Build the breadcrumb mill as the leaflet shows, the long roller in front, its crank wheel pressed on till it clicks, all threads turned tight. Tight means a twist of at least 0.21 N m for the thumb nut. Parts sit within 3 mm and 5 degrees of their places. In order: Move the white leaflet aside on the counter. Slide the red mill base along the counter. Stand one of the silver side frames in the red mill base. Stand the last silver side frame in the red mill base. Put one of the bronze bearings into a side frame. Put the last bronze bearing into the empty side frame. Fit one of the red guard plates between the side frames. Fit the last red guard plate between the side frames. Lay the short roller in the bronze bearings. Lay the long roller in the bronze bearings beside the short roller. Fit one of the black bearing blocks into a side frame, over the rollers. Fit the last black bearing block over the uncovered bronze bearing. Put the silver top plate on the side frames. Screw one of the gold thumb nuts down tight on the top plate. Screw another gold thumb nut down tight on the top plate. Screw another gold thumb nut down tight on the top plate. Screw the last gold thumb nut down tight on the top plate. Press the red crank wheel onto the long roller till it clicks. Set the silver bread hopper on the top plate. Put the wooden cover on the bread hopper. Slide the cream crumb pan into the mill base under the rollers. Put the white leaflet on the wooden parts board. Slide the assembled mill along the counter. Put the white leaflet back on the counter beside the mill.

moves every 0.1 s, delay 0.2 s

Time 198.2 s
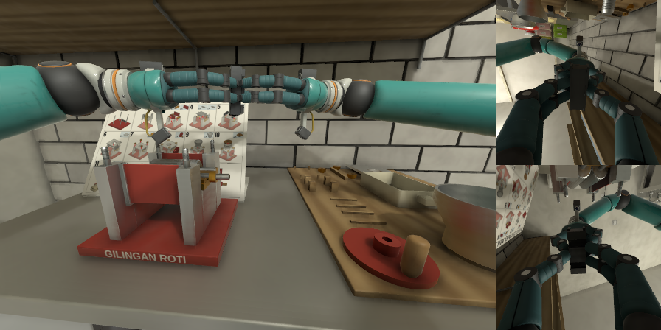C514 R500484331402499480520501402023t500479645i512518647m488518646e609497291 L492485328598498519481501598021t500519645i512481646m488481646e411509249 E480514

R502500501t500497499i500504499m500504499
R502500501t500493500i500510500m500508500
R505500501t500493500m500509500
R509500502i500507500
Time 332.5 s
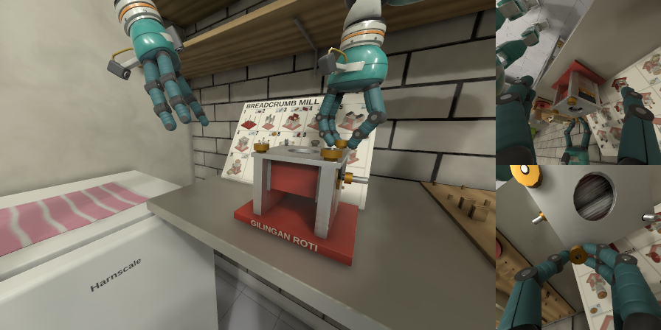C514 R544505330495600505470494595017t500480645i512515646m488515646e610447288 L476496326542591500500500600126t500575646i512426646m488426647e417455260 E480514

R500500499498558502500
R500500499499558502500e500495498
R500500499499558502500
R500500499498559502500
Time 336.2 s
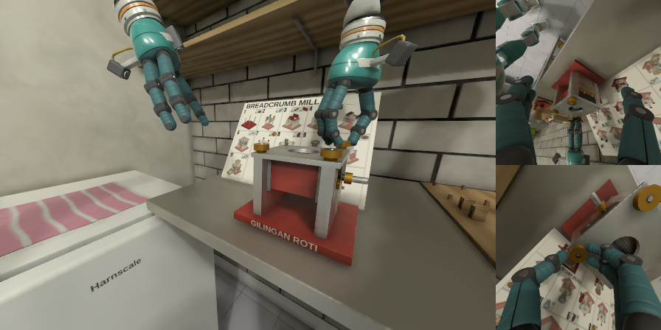C514 R544504330496600504417499444033t500474645i512523646m488524646e608440287 L476496326543591500500500600126t500575646i512426646m488426647e417455260 E480514

R500499500501442498500
R499499499501441499500
R500501500501441499500
R500500501501441498500e500501501
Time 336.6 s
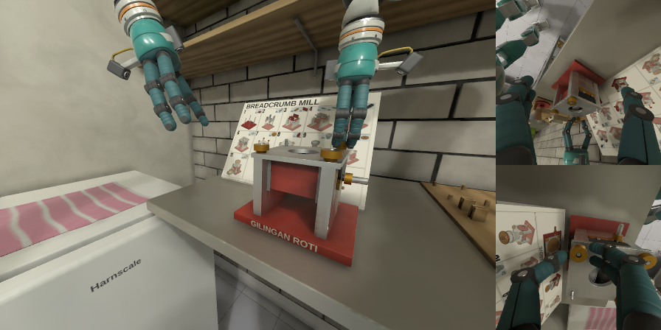C514 R544504330496600504479503402033t500474645i512524646m488524647e608441288 L476496326543591500500500600126t500575646i512426646m488426647e417455260 E480514

R500500500501441498500
R499499500501441499500
R500498500501441499500
R501500500500441498500e499501501
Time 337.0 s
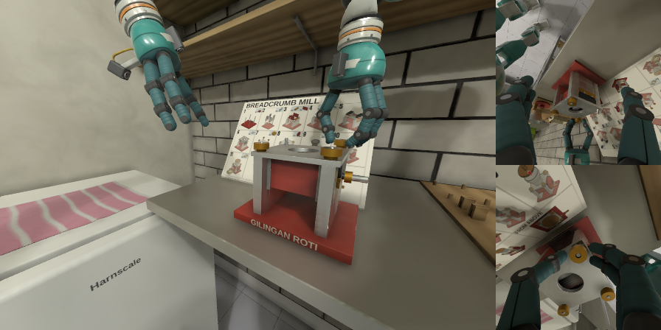C514 R544503330496600504569505428033t500474645i512524646m488524647e609442288 L476495326542591500500500600126t500575646i512426646m488426647e417454261 E480514

R500501500500441498500
R499500500501441499500
R500501500500441499500
R500499500500441499500e500502501
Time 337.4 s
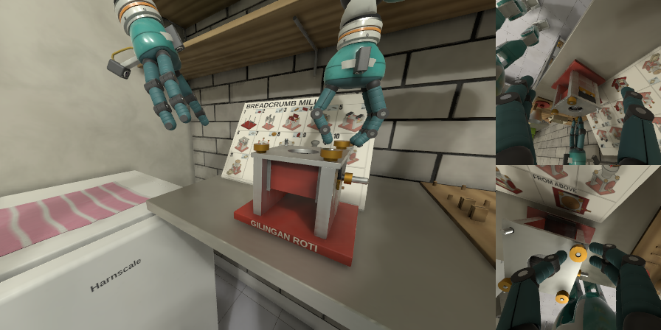C514 R544504330497600503600503507033t500474645i512524646m488524647e608444289 L476496326543591500500500600126t500575646i512426646m488426647e417455260 E480514

R500499500500442499500
R500500500500441500500
R500500500500441500500
R500500500500441499500e500502501
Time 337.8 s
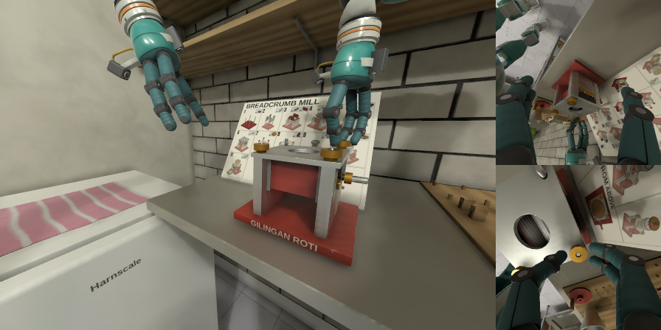C514 R544503330497600502559500581033t500474645i512524646m488524647e608445290 L476496326543591500500500600126t500575646i512426646m488426647e417455260 E480514

R500500500500441499500
R499499500500441499500
R500500500500441500500e499501501
R500501500500441500500
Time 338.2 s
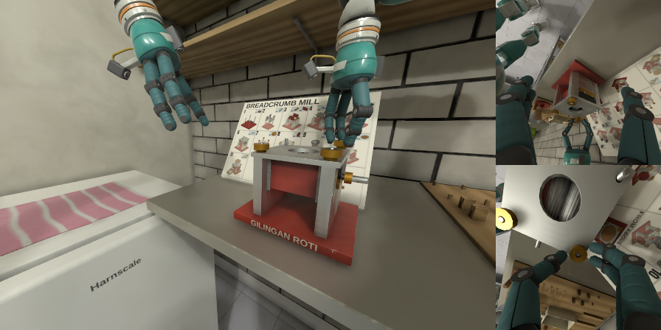C514 R544503330498600502477498597033t500474645i512524646m488524647e608447290 L476496326542591500500500600126t500575646i512426646m488426647e417454260 E480514

R500501500500445500500
R500501500500465499500
hold
R500500500500498500500
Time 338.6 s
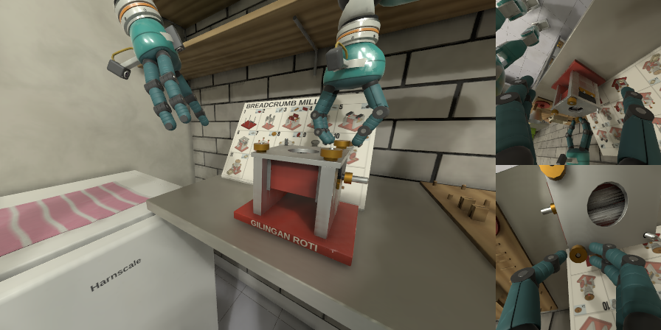C514 R544503330498600502424497565033t500474645i512524646m488524647e608448291 L476496326542591500500500600126t500575646i512426646m488426647e417454260 E480514

hold
hold
R500501500500502500500t500504500i500496500m500495500
R500501500500503500500t500505500m500494500
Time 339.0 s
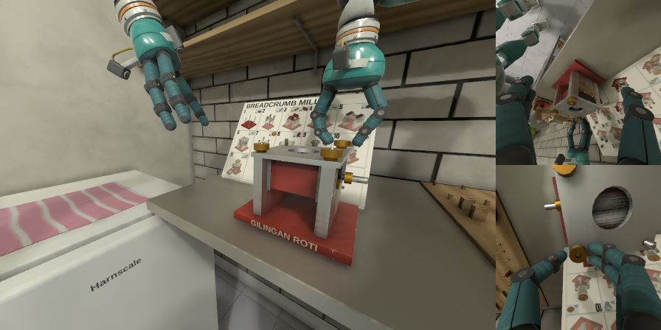C514 R544504330498600502424497564033t500474645i512524646m488524647e608448291 L476496326542591500500500600126t500575646i512426646m488426647e417454260 E480514

R500501500500504500500t500505500i500496500
R500501500500504500500t500505500i500496500m500494500
R500500500500503500500t500499500i500496500m500494500
R500500500500503500500t500499500i500496501m500494500
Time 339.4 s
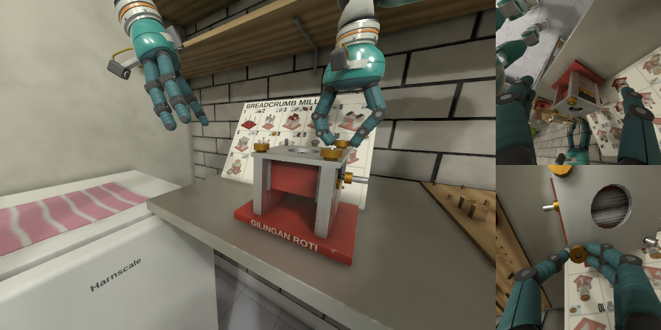C514 R544504330498600502427497569022t500479646i512519646m488518647e608448291 L476496326542591500500500600126t500575646i512426646m488426647e417455261 E480514

R500500500500504500500i500496500m500499499
R500501500500505500500i500495500
R500500500500510500500i500494500
R500500500500518500500t500503499i500498499m500497499
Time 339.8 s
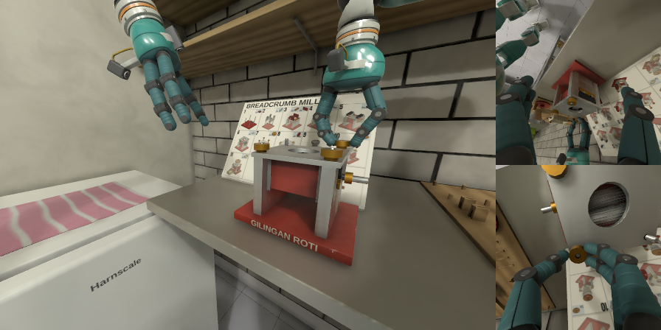C514 R544504330498600502432497573022t500477646i512515647m488517647e608448291 L476496326543591500500500600126t500575646i512426646m488426647e417455260 E480514

R501500500500534500500t500507498i500496498m500493498e500497499
R501501500500549500500t500511496i500493496m500490497
R501500500500557500500t500513495i500491496m500488496
R501500500500558500500t500512496e499493498
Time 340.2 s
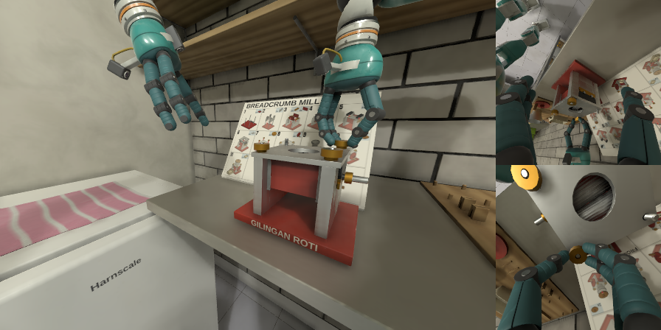C514 R544504330498600502472498596018t500480645i512514646m488516646e608447290 L476496326543591500500500600126t500575646i512426646m488426647e417454261 E480514

R501500500500558500500
R501499499500559500500
R501500499500559500500
R500500499500558500500
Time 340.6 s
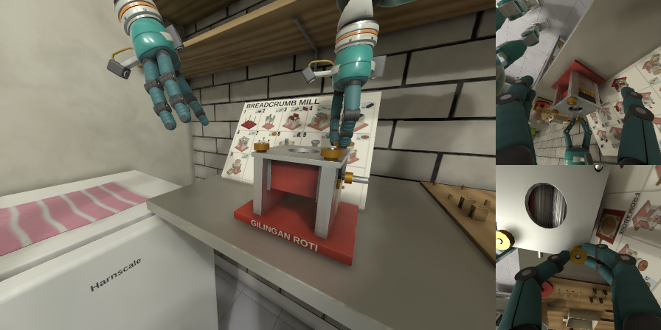C514 R544504331498600502563500578017t500480645i512513646m488516646e608445290 L476496326543591500500500600126t500575646i512426646m488426647e417454260 E480514

R500500499500558500500e500495498
R500500499500558500500
R500499499500558500500
R500500499500558500500
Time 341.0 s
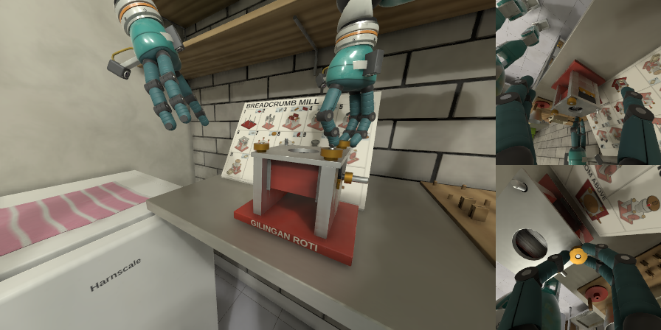C514 R544504331498600501600502503017t500480645i512513646m488516646e607444290 L476496326542591500500500600126t500575646i512426646m488426647e417454260 E480514

R500500499500558500500e500495498
R499499499500559500500
R499499499500559500500
R499500499501558500500
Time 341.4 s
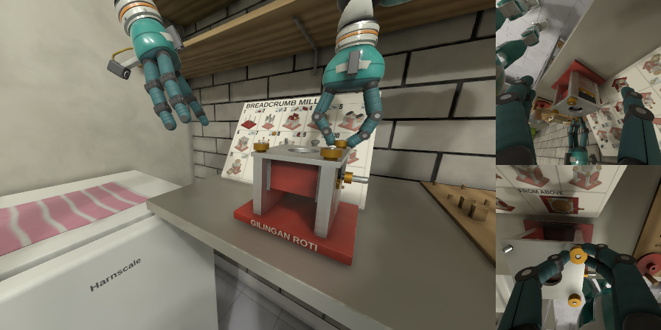C514 R544504330498600501568502426017t500480645i512513646m488515646e607442289 L476496326542591500500500600126t500575646i512426646m488426647e417454261 E480514

R499500499501558500500e499494498
R499499500500558500500
R499499500500559500500
R499500500500558500500
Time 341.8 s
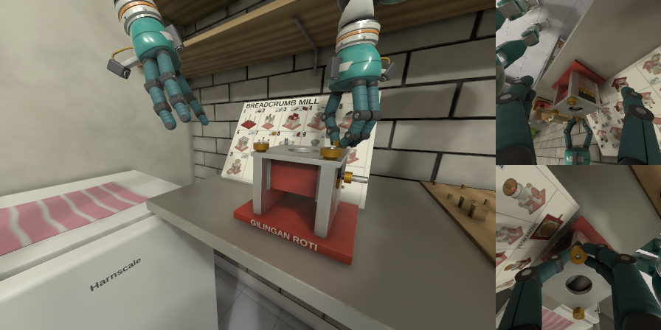C514 R544504330498600501499501400017t500480645i512513646m488515646e607441289 L476496326542591500500500600126t500575646i512426646m488426647e417454261 E480514

R500500500500558500500
R500500501500558500500e498493498
R500500501501559500500
R500499501501559500500
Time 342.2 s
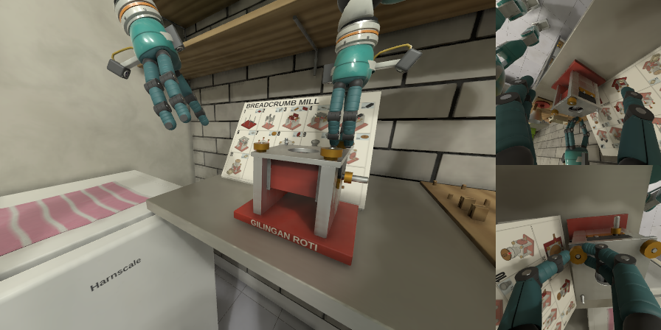C514 R544504330498600501417499444017t500480645i512513646m488516646e607439288 L476496326542591500500500600126t500575646i512426646m488426647e417454261 E480514

R500500501500558500500
R501500501500554500500
R501499501500535500500i500493498m500489496
hold
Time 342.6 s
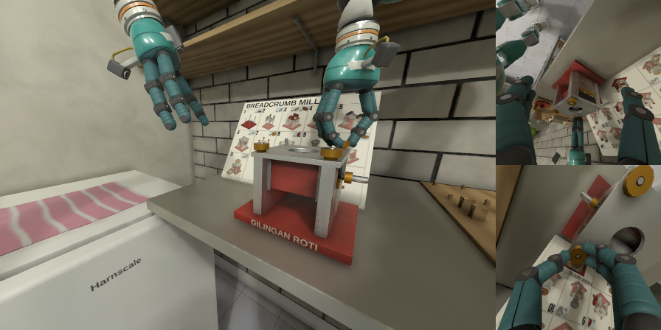C514 R544504330498600501401498513017t500480645i512513646m488516646e606438288 L476496326543591500500500600126t500575646i512426646m488426647e417454261 E480514

R501500501500502500500
hold
Rt500508497i500494498m500491497
R501499501500498500500t500503499i500498499m500497499
R501499501500495500500t500499500i500501500m500501500
